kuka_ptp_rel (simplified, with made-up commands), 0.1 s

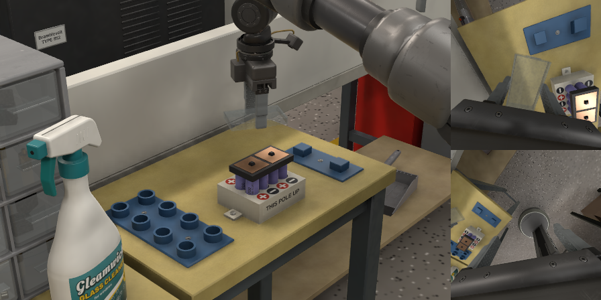R joints 150 26 -122 125 -57 42 -143, 399 -192 309, 0 0 -100, -52 -85 0, 110. L joints 105 -1 -120 61 -69 27 36, 630 78 98, 1 0 -100, -89 46 -1, 60. Torso joints 849. Camera -281 972 681, 66 -59 -46, -67 -74 -2

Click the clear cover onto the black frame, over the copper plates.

R: PTP_REL {A1 -0.11, A2 0.08, A3 -0.07, A4 0.08, A5 0.03, A6 -0.17, A7 -0.02}
L: PTP_REL {A1 0.66, A2 3.65, A3 1.88, A4 7.29, A5 -0.64, A6 -2.74, A7 7.27}
L: GRIP(50.5)
SET_torso({t1 0.9})
